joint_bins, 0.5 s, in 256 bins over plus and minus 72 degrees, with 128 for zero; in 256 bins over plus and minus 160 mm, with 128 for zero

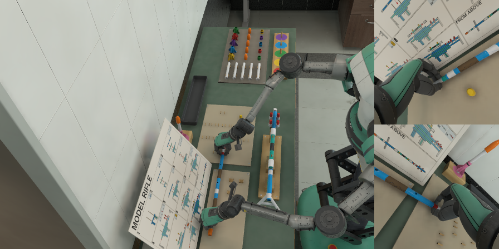R joints 96 20 -120 74 -126 48 -94, 635 -89 781, 0 0 -100, 99 -12 0, 3, tips 15 35 124, 16 60 125, 7 45 63, -10 41 57, -22 41 51. L joints 66 41 -68 65 54 -45 24, 671 277 781, 1 1 -100, -100 8 0, 8, tips 15 -37 124, 24 -59 125, 6 -59 125, -10 -40 61, -20 -38 56. Torso joints 239. Base. Camera 540 981 2188, 15 -66 -74, -99 -9 -12

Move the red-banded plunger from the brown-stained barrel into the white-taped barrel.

129 132 127 130 127 127 127 0 128 128 128 128 128 128 128 128 128 128 129 127 128 129 130 128 128 128 128 128 128 128 0 128 128 128 128 128 128 128 128 128 128 128 128 128 128 128 128 128 128 128
